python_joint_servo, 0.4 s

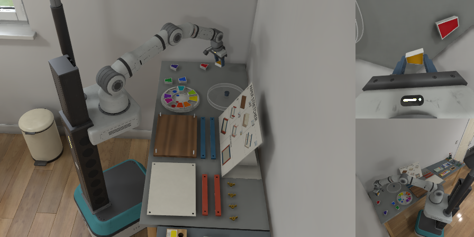R joints -7 69 49 -2 47 7, 845 97 76, 26 1 -96, -3 100 0, 46. Torso joints 556. Base. Camera -451 -1340 1414, 41 60 -69, 83 -55 1
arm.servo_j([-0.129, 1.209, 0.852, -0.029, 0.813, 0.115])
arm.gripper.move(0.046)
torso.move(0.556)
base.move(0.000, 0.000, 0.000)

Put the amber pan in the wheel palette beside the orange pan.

arm.servo_j([-0.134, 0.993, 1.269, -0.276, 0.707, 0.957])
arm.gripper.move(0.038)
